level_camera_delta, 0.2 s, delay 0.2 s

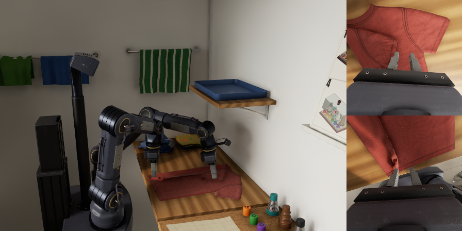R -96 669 1386, 0 100 0, -4 0 -100, 31. L 184 669 1367, 20 98 5, -12 7 -99, 30. Base. Camera 729, 0 27 96, 100 1 0

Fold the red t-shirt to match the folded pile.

R500499501500500500500 L500500502500500500500 B500470500
